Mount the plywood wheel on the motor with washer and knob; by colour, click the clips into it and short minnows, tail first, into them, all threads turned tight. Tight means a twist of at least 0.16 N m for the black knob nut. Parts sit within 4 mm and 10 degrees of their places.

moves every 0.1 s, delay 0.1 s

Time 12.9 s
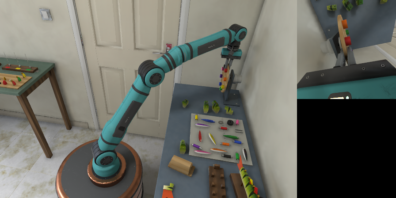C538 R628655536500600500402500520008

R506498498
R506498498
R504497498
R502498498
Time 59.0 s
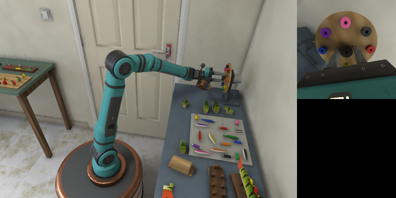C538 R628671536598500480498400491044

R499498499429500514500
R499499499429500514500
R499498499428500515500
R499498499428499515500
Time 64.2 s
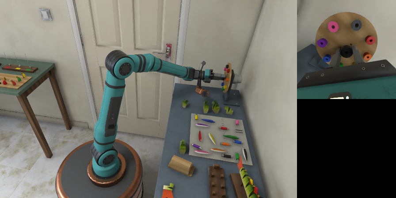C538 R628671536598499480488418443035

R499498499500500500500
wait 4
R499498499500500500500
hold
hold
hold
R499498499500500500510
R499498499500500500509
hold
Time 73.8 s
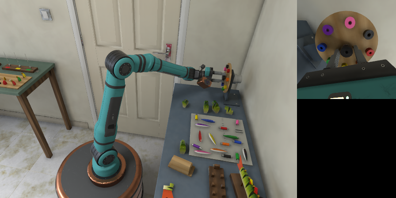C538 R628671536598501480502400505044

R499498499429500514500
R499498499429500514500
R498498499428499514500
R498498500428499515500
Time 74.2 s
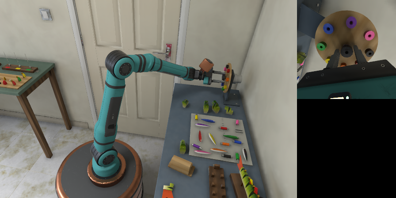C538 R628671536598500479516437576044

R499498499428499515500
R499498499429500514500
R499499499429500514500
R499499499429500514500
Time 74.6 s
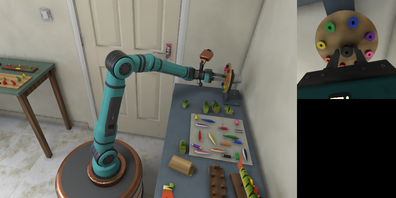C538 R628671536598500479520515597044

R499498500429499515500
R499498499429499515500
R498498499429500515500
R498498499429500515500
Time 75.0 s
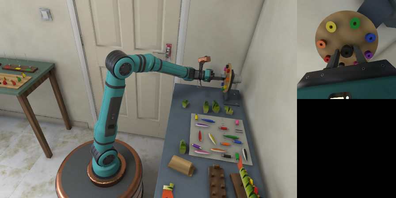C538 R628671536598500480511584554044

R499498500429500515500
R499498500430500515500
R499498499447500512500
R499498499469500507500
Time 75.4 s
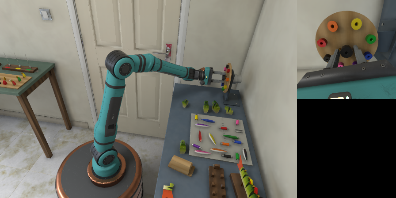C538 R628671536598499480496597476044

R499498499
hold
hold
hold
R498498499500500500460
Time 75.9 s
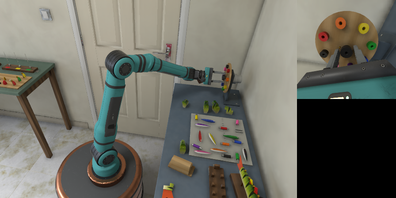C538 R628671536598500480492591459044

R498498499500500500460
R499498499500500500462
R499499499
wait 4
R499499500522500495500
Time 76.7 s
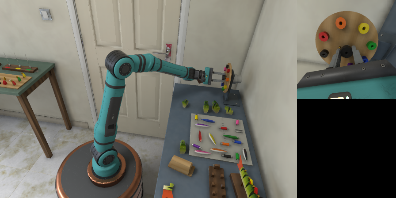C538 R628671536598500480492591459034

R498499500544500491500
R499499500560500487500
R499499500563500487500
R499498499500500500500
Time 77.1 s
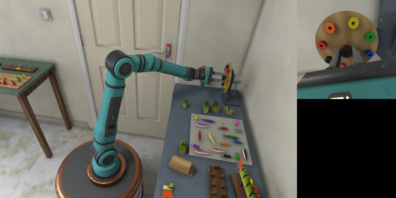C538 R628671536598500480501600505034

hold
hold
hold
hold
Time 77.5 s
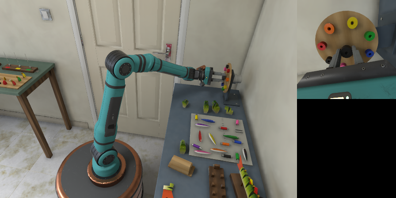C538 R628671536598500480499600497034

R499498500501500500500
R499498500512500497500
R499499500522500495500
R499499500521500495500
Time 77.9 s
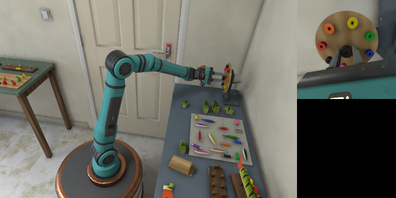C538 R628671536598500480500600502034

hold
hold
hold
hold
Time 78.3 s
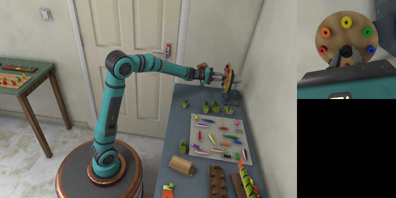C538 R628671536598500480503599517034

R499498500522500495500
R499498500544500491500
R499498500561500487500
R499498500565500486500
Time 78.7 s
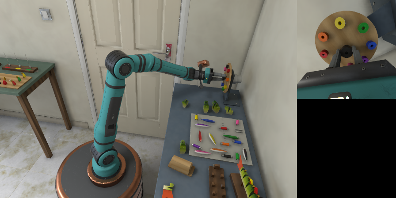C538 R628671536598500480509590544034

R499498500556500488500
R499498500543500491500
R499498499532500493500
R499498499526500494500
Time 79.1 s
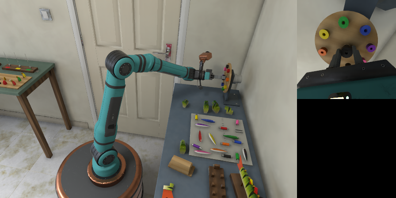C538 R628671536598500480517547586034

R499498499524500495500
R499498499524500495500
R499498499532500493500
R499498499546500490500
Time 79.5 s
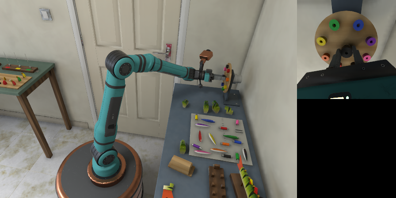C538 R628671536598500480519520596034

R499498499558500488500
R499498499565500487500
R499498499568500486500
R499498499569500486500
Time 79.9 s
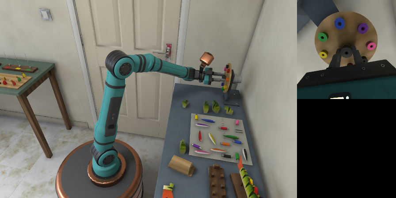C538 R628671536598500480518455588034

R498498499569500486500
R498498499569500486500
R498498499562500488500
R498498498542500492500
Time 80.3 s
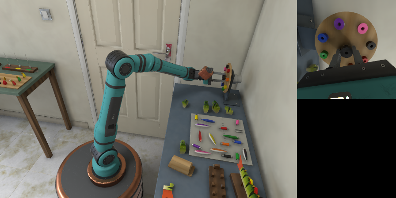C538 R628671536598500480506405529034

R498498498522500496500
hold
hold
hold
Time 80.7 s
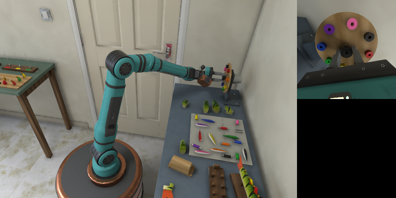C538 R628671536598500480500400502034

hold
hold
hold
hold
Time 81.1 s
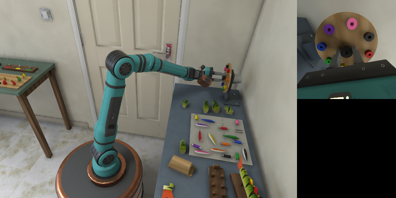C538 R628671536598500480500400502034

hold
hold
hold
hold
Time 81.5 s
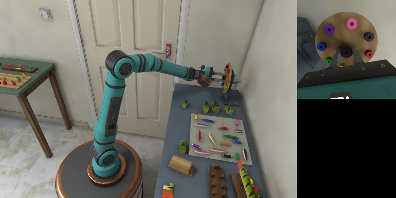C538 R628671536598500480500400502034

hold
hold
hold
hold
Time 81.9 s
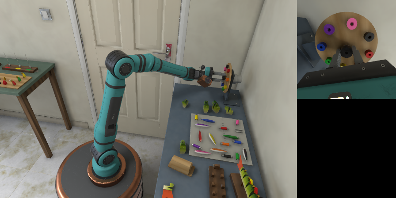C538 R628671536598500480500400502034

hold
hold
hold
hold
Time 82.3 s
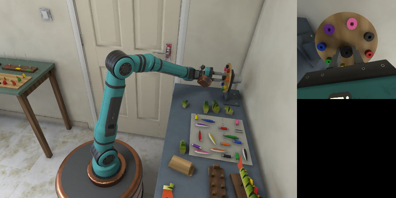C538 R628671536598500480500400502034

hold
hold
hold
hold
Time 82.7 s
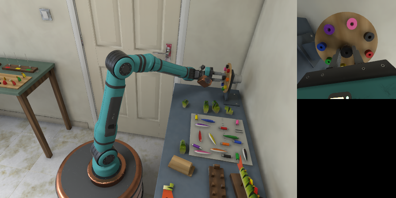C538 R628671536598500480500400502034

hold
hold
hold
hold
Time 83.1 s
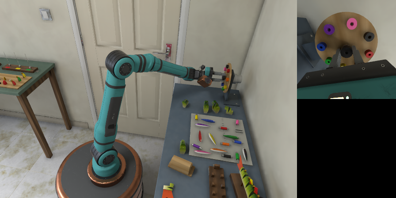C538 R628671536598500480500400501034

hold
R498499498512501498500
R498499498525501495500
R498499498535501493500
